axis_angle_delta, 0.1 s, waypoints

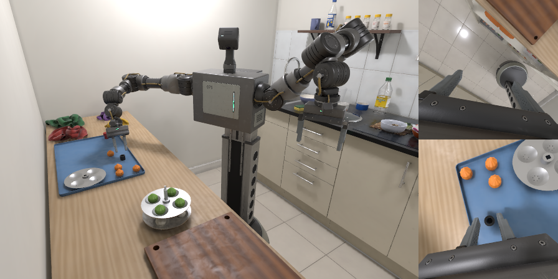R 450 -418 65, 24 44 -87, 87 -49 -1, 38. L 388 528 320, 0 0 -100, 0 -100 0, 110. Base. Camera 1187 655 643, -76 -52 -39, -57 82 0

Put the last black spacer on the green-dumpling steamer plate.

right position: 0.0 0.0 -2.5; gripper: 3.3
left position: 0.1 0.0 0.0
